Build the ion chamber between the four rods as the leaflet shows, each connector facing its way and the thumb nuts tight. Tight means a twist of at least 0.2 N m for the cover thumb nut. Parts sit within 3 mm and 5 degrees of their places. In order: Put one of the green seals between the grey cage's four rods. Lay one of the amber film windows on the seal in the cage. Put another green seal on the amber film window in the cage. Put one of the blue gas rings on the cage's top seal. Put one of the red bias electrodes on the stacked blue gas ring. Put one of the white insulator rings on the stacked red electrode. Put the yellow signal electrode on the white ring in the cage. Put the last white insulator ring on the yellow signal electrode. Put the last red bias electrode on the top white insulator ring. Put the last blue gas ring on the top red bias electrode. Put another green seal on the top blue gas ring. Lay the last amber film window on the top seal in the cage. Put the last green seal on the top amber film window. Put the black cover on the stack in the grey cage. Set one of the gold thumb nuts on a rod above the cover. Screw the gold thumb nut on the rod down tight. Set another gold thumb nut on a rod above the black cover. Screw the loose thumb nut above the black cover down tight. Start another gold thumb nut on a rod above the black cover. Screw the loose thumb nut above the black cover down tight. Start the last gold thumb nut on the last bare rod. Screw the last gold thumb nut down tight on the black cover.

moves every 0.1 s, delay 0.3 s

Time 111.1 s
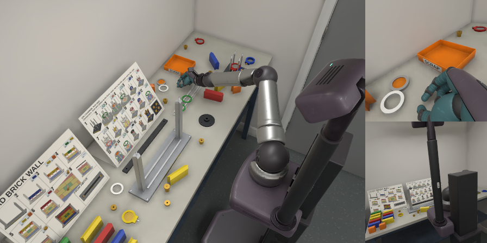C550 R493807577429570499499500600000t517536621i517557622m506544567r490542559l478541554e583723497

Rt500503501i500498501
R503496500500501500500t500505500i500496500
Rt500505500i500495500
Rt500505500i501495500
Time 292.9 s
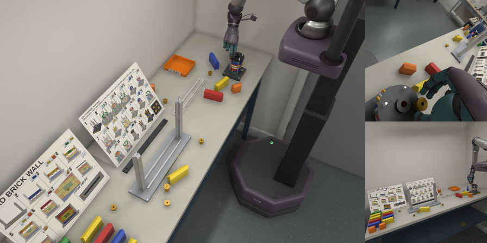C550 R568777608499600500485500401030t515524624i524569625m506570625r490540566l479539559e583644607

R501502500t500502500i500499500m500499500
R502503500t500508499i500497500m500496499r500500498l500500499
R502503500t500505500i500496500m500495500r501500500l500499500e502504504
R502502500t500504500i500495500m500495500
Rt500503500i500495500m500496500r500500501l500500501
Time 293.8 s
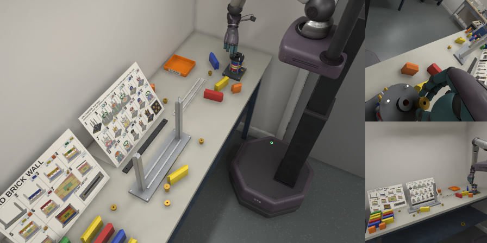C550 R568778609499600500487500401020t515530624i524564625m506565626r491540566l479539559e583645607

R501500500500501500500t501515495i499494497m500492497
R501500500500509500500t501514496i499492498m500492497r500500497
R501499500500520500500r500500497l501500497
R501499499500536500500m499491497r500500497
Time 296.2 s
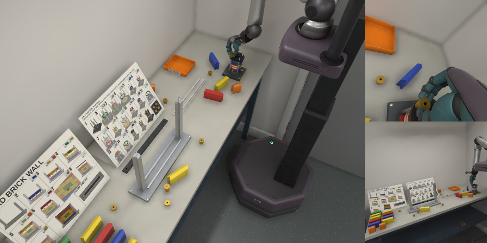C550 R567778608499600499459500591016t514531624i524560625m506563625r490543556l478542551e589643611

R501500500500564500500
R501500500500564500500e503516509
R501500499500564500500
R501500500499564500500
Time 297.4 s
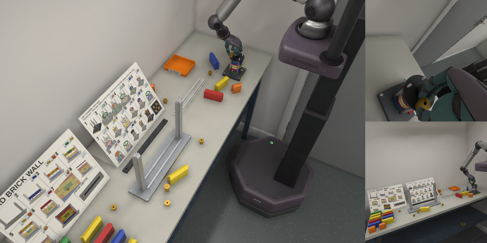C550 R567778609500600500600500495016t515532624i524560625m506563625r490543556l478542551e590655616

R501500499500524500500t500502500i500499500m500499500
Rt500498500i500502500m500501500
Rt500496500i500504500m500503500
Rt501494500i500508500m500506500r500499501l500499501
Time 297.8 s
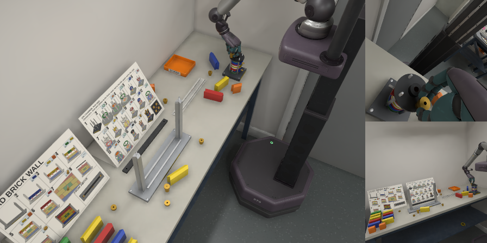C550 R568778609500600500583500445016t515532624i524561625m506564625r490543556l478542551e598660621

Rt501494500i500508500r500499502
R501499500t500497500i500504500m500502500r500499505l501498505
Rt500499500r500499504l501499504
Rr500499507
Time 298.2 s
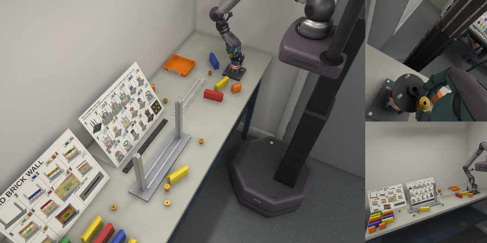C550 R568779609500600500580500439027t515526624i524567626m506569626r490542556l478541551e600660622

Rl500500502
Rr500499504
Rr500500502l500500502
Rl500500502
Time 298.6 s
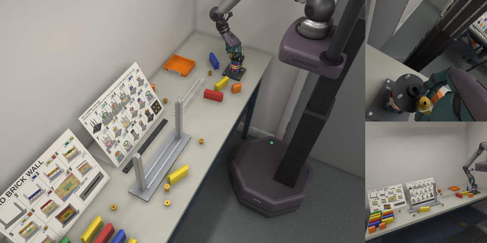C550 R568778609500600500580500439031t515524624i524570626m506570625r490541563l479540555e600660623

Rm501500500
Rl500500502
R501498499500497500500
R500494499500489500500
R500491498500476500500
R500490497500456500500l501499500
R501492497500439500500
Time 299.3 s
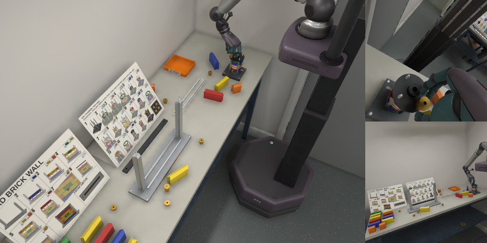C550 R568778609500600500580500440031t515524624i524570626m507570625r490540566l478540559e600660622

R501495498500428500500
R500497499501423500500
R501498499501421500500
R501498499501420500500
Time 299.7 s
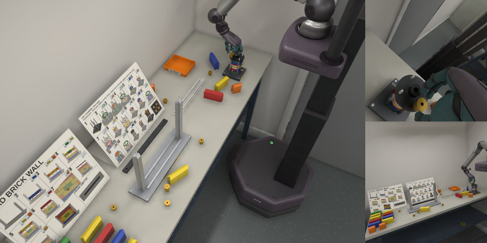C550 R568776608500600500596500473031t515524624i524570626m507570625r490540566l479539560e595656619

R501498498500420499500e484476478
R501499498500420499500
R502499498500421499500e496481488
R502499497500422500500
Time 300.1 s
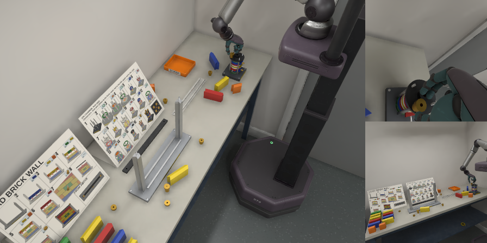C550 R568775609499600500585501553031t515524624i524570626m507570625r490540566l479539560e586649611

R503499497500424500500e512488504
R503500496499426500500
R503500497499428500500
R503500497499429500500
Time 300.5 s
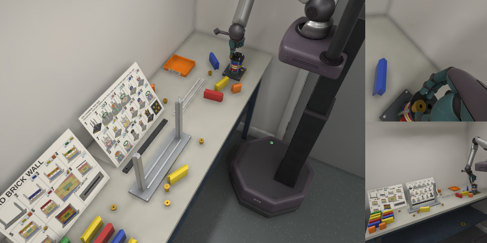C550 R567775609500600500517499599031t515524624i524570626m507570625r490540566l479539560e584642607

R504500498500430501500
R504500498500432501500e557496531
R505500499500435501500
R506501501500442500500e571505532
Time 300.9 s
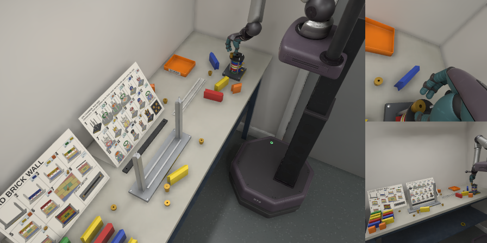C550 R567775609500600500442500582031t515524624i524570626m507570625r490540566l479539560e591639611

R506504503500456500500
R506507504501470500500
hold
hold
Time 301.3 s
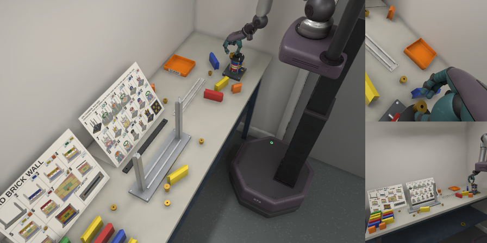C550 R567775607500600500403500525031t515524624i524570626m507570625r490540566l479539560e608638619

hold
hold
hold
hold
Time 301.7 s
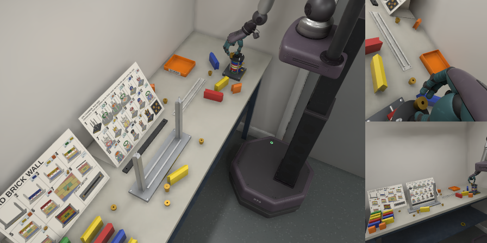C550 R568777608500600500400500499031t515524624i524570626m507570625r490540566l479539560e619641624

R500502498t500502500i500498500m500499500
R499504497t501507499i499496499m499496499r500500499l500501499
R500504497t500504500i500494500m500495500r499500500l500501500
R500503498t500503500m500495500
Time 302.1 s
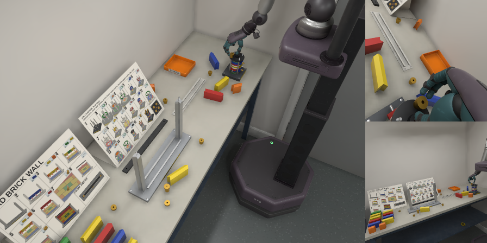C550 R568777608500600500400500499031t515524624i524570626m507570625r490540566l479539560e620642624

Rt499502500i500496500m500496500r500500501l500500501
Rt500503500i500495500m500501500
Rt500501500i500495500m500501500
Rt500505499i499497499m500496499r500500499l500500499
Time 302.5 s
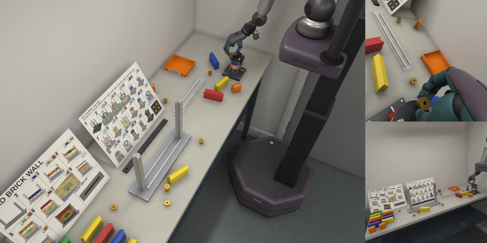C550 R568778608500600500400500499021t515529624i524564626m506565625r490540566l479540559e619643624

Rt501512497i499495498m500491497r500500497l500500497
R501500500500501500500t501511497l501500497
R501499499500507500500t501512496i499494498r500500497
R500499499499517500500m499492497r500500497l501501498
R499499498499531500500r500500497l501500498
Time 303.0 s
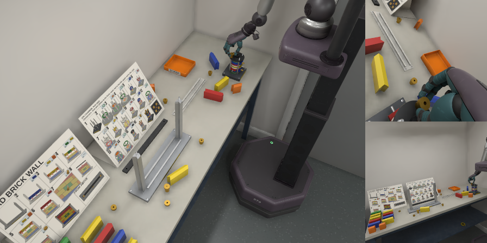C550 R568778608500600500400500499018t515531624i524562626m506564625r490540565l478539559e618643624

R499499499500544500500r500500497l500500498
R500499499501554500500t502513496i499494498r500500497l500500498
R500500500501560499500t503517495i499494498m500492497l500500498
R501500500501563499500t504519494i499494498m500492497r500501497l500501498e450507476
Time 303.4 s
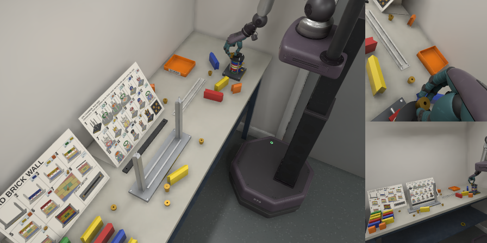C550 R568778608500600499401500513017t515531624i524561625m506564625r490540561l479540555e614642623

R501499499501564499500t504520493m500491496l500501498
R501499499501565499500e463510479
R501499499501565499500i499493498r499501499l500501499
R501499499501565499500
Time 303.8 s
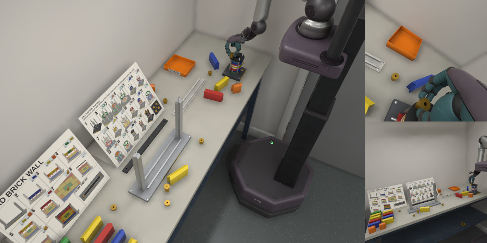C550 R567779608499600499425500567017t514530624i523560625m506563625r490540558l479540553e598643617

R500499499500564499500e484511492
R500499499500564499500t502519494r500502499
R500499499499565499500
R500500499499565500500e503519509
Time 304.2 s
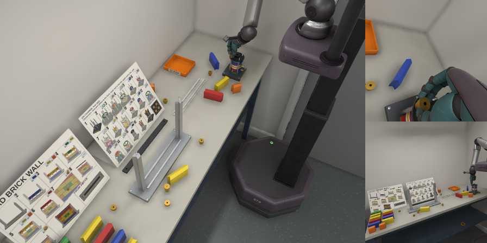C550 R567779608499600500485500599016t515531624i524560625m506563625r490542556l478542551e588646611

R500500499499565500500
R500500499499565500500
R500500499499565500500
R500500499499565500500
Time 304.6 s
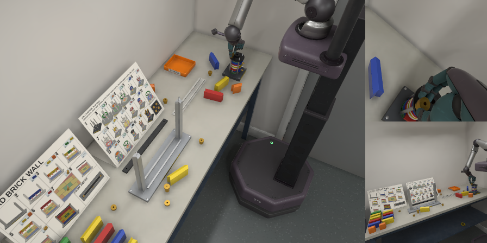C550 R567779608500600500551500586016t515531624i524560625m506563625r490543556l478542551e586650611

R500500500499565500500
R501500500499564500500
R501500500500564500500
R501500500500564500500
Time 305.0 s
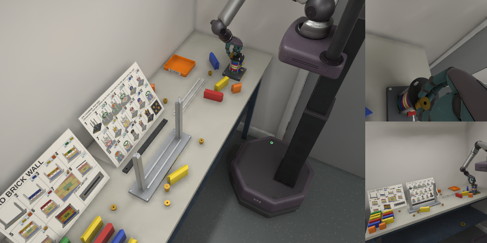C550 R567779609500600500594500534016t515531624i524560625m506563625r490543556l478542551e589656616

R501500500500563500500
R501500500499555501500
R501499500499545501500t502515495i498493497m500492497
R500499500500530501500t501506499i499497499m500497499
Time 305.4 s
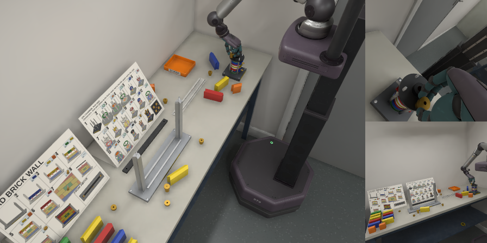C550 R567779609500600501594500466016t515531624i524560625m506563625r490543556l478542551e597661621

Rt500499500i500501500m500501500
R500500500500507500500t500497500i500503500m500503500
Rt500495500i500504500m500504500
Rt500494500i500507500m500505500r500499502l500500502
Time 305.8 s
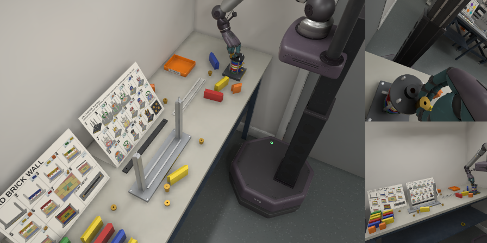C550 R568779609500600500564500424017t515531624i524561625m506564625r490543556l478542551e607664626

Rt500496500i499507500r500498506l500499503
Rm500501500r500498504l500499503
Ri500501500m500499500r500497504l501498505
R501499499t500500501i500499500r500498504
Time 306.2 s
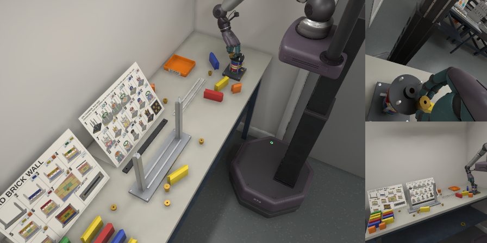C550 R567779609500600500560500420027t515526624i524566625m506569625r490543556l478542552e608664627

Rl501499504
Ri500499500
Rr500501502
Rl500500501
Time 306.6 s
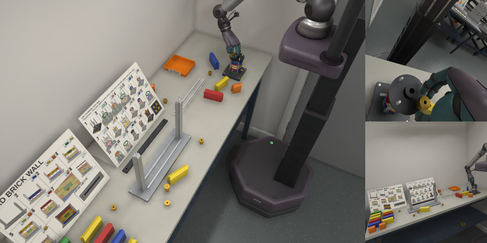C550 R567779609500600500560500420031t515524624i524570625m506570625r490539562l479539557e609664627

hold
R501499499500499500500
R501495499500492500500
R500491498500482500500
R499489498500464500500
R499491498500445500500
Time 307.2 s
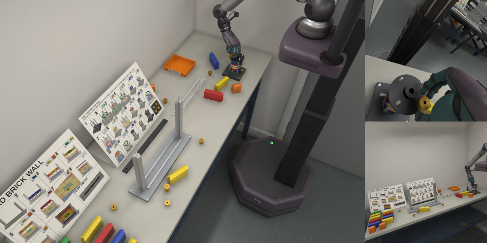C550 R568779609500600500560500420030t515525625i524569625m506569625r490540566l479539560e608664627

R500493498500432500500
R501496498501424500500
R501497498501422500500
R501498498501421500500
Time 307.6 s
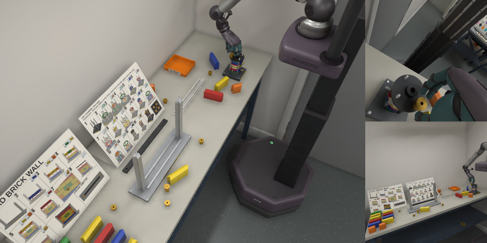C550 R567776608500600500586500449030t515525625i524569625m506569625r490540566l479539560e603661624

R500499499501420499500e477477479
R501499499501420499500
R501499499500420499500
R501499498500420500500
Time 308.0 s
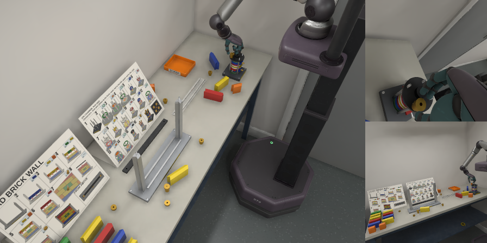C550 R567775608499600500596501529030t515525625i524569625m506569625r490540566l479539560e592655617

R502499497500420500500e499478491
R502499497500421500500
R503499497500422500500e517485506
R503500497500424500500
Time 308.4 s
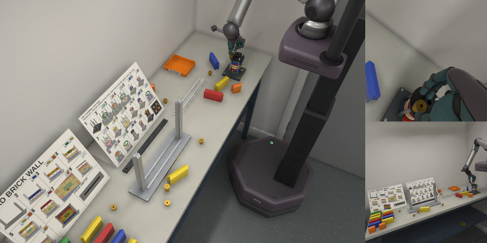C550 R567775609500600500541500591030t515525625i524569625m506569625r490540566l479539560e588647612

R504500496499426500500e537490519
R504500496499428500500e546491523
R504499497499430500500
R505500499500433500500
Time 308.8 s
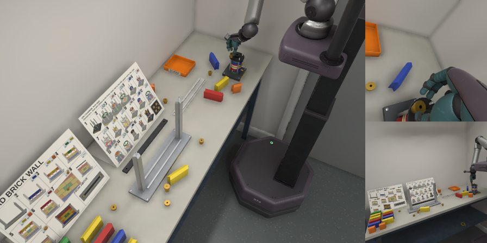C550 R567775609500600501460499592030t515525625i524569625m506569625r490540566l479539560e591642612

R506503500500444500500
R507507501500459500500
R505507502500475500500
hold
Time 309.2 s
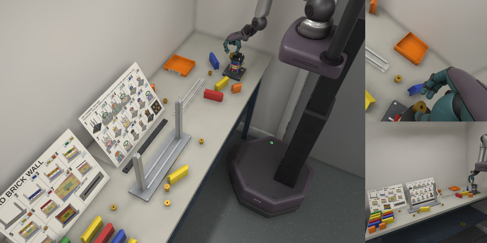C550 R567775608500600500409500541030t515525625i524569625m506569625r490540566l479539560e605639618

hold
hold
hold
hold
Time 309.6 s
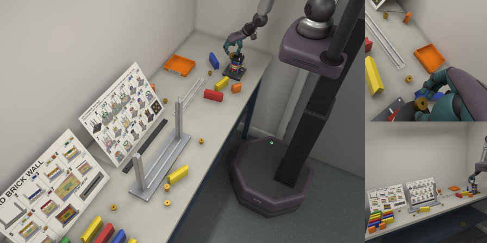C550 R568777608500600500401500513030t515525625i524569625m506569625r490540566l479539560e615641623

R501502498t500502500
R502504498t501506499i500498500m500498500l500500499
R502505498t500506500i500496500m500495500l501500500
Rt500505500i500495500m500495500
Rt500503500i500495500m500495500
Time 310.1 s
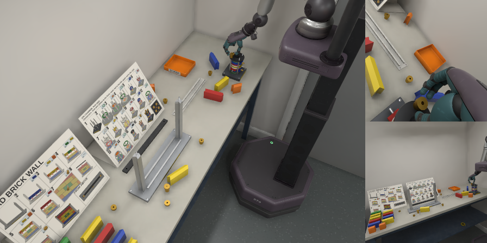C550 R568777608500600500401500513030t515525625i524569625m506569625r490540566l479539560e616642623

R501500499t500504500i500495500m501500500
Rt500506498i499498499m500497498
Rt501514496i499495498m500493497r500500497l500500498
Rt502518493i498492497m499490496
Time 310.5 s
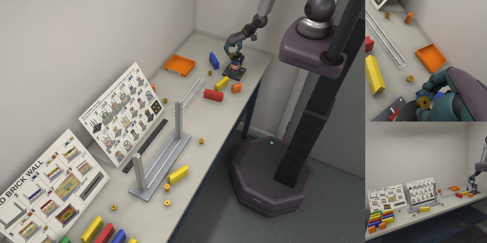C550 R568779608500600500401500513019t515531625i524564626m506565626r490540566l479539560e616643624

R500499499500501500500t502513496i499493498m500492498r500500497l500500497
R500499499500509500500r500500497
R499499499500520500500i499493498m500492497r500500497l501500498
R499499498500535500500t501513496r500500497l501501498
R499499498500548500500t502515495r500500497l500501498e455503483
